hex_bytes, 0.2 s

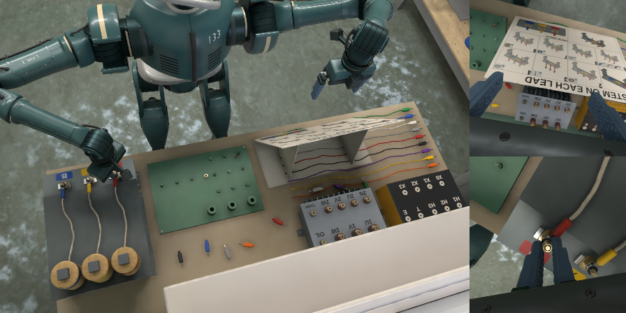R -245 1072 380, 0 100 0, -44 0 -90, 12. L 366 805 542, 0 100 0, 97 0 25, 110. Base. Camera 1987, 11 92 38, 99 -11 0

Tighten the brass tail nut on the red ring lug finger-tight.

7FF8008007FC816D4DF11800800800800800800000800800800
